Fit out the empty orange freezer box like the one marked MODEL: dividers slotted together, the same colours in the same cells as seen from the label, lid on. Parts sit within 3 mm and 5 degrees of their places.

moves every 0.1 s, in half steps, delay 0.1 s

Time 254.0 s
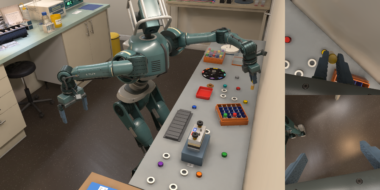C534 R411685490500600500437500423110e488626496 L644691558532595503510500400017e616651633

B501468483
B502470485
B502472486
B501475487
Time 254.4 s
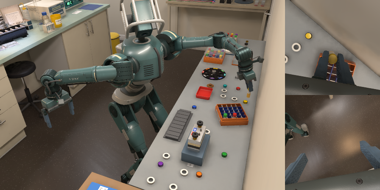C534 R396685483500600500433500426110e474626486 L632691540533595502505500400017e608651615

B501477488
B501480490
B501483492
B501487493
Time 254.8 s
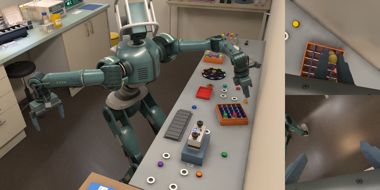C534 R386685479500600500430500428110e463626478 L624691527533595501501500400017e602651602

B501490494
B501493496
B500496498
hold
